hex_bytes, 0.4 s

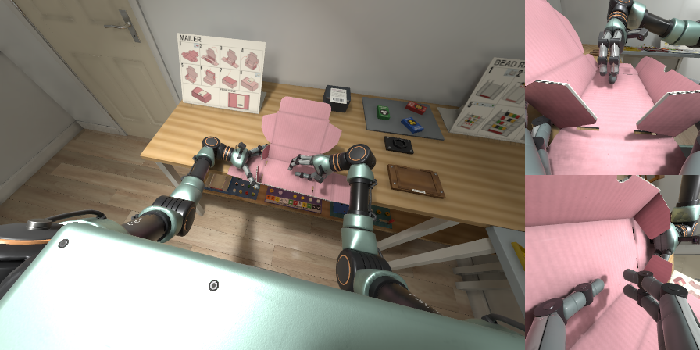R 130 590 401, -73 64 25, -56 -76 32, 24, tips 0 -19 144, 12 22 147, -12 22 147. L 21 598 423, 95 21 -24, -24 0 -97, 126, tips 0 102 126, 12 -102 129, -12 -80 143. Base. Head 13 57. Camera 619, 0 84 54, 100 0 0

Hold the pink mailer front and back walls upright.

8008008008008008008398008008008008008008008008008008157DA8008008000008006D48AF8008E489B8008AC825800800800800800
